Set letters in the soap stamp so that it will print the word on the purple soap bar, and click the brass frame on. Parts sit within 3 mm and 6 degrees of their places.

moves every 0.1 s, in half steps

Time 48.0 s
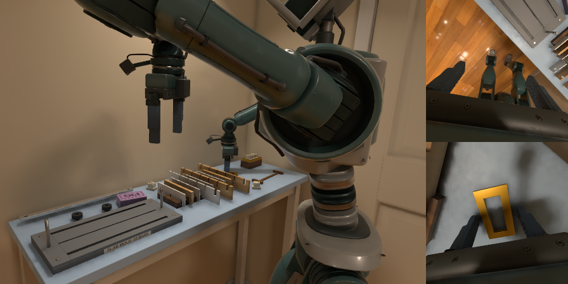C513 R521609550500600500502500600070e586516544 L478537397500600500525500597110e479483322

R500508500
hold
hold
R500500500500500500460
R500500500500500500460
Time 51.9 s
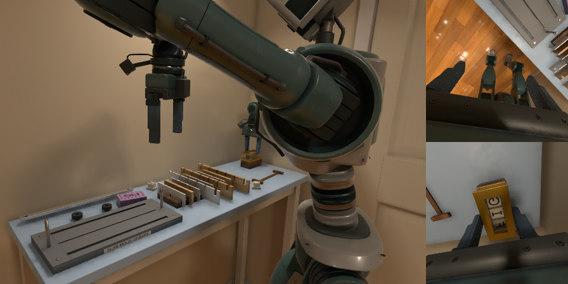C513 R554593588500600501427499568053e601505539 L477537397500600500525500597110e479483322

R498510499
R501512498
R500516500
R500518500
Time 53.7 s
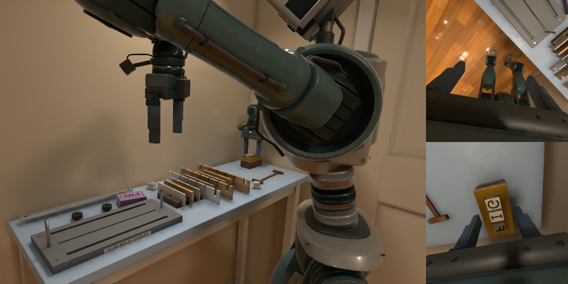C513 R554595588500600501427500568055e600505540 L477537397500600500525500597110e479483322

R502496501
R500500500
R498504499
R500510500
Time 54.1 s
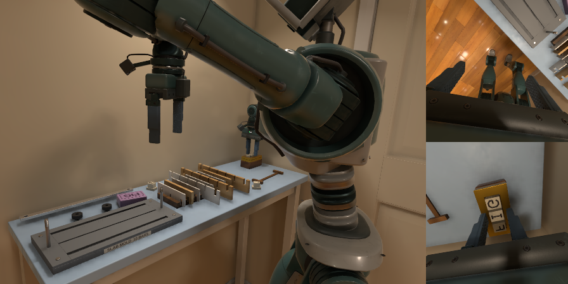C513 R554595588500600501427500568034e600505540 L477537397500600500525500597110e479483322

R500512500
hold
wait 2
R500516500
R500526500
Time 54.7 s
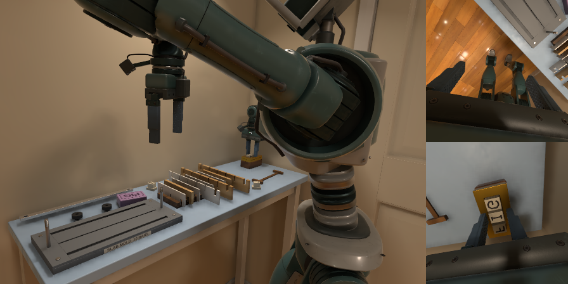C513 R554596588500600501427500568034e599506540 L478537397500600500525500597110e479483322

R500538500
R500546500
R500548500
hold
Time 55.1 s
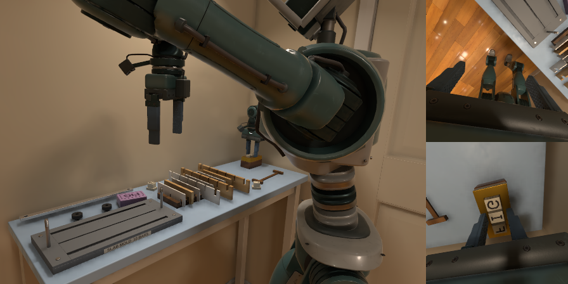C513 R554597588501600501427500568034e598506540 L478537396500600501525499597110e479483322

hold
hold
R498538499
R498526499
R498502499
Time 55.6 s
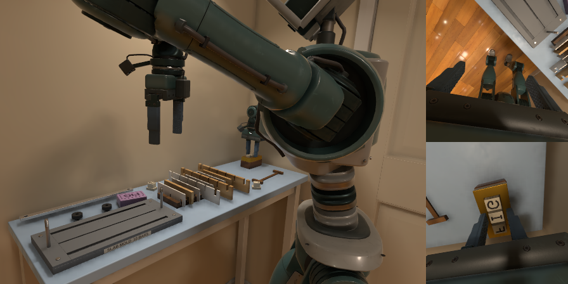C513 R554597588501600500427500568034e599506540 L478537396500600500525500597110e479484322

R500474497502498501536
R501440496
R502416489
R504416474
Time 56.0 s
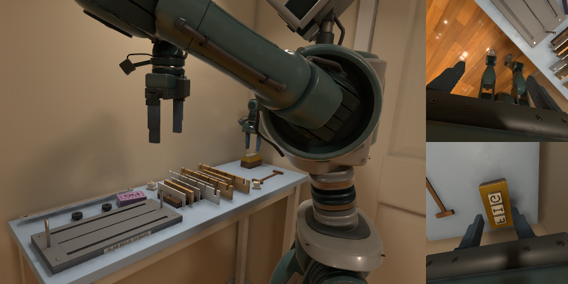C513 R554586587500600501427499568054e603502538 L478537397500600500525500597110e479483322

R506428463e541474475
R507446458
R506460463
R504474474
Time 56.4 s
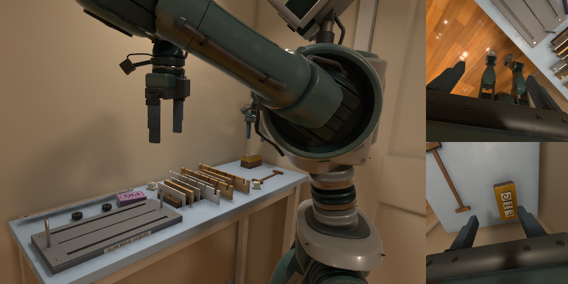C513 R555574579500600502427499568070e611497533 L478537397500600500525500597110e479483322

R500484484
R501494493
hold
hold
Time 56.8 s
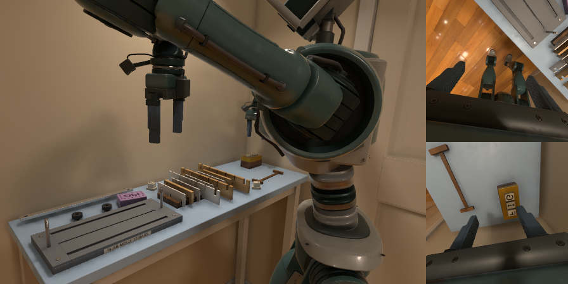C513 R555571577500600501427499568070e613496531 L478537397500600500525500597110e479483322

hold
hold
hold
hold
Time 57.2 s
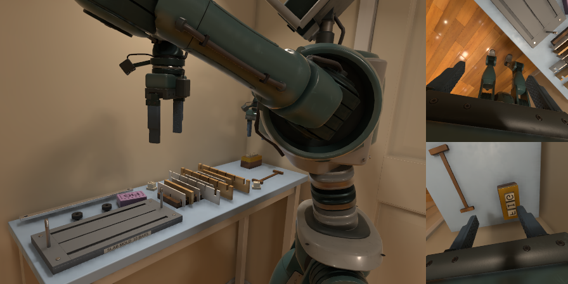C513 R555571577500600501427499568070e612496531 L478537397500600500525500597110e479483322

hold
hold
hold
hold
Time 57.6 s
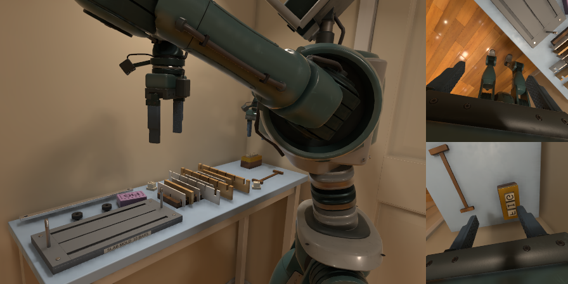C513 R555571577500600501427499568070e612496531 L478537397500600500525500597110e479483322

done
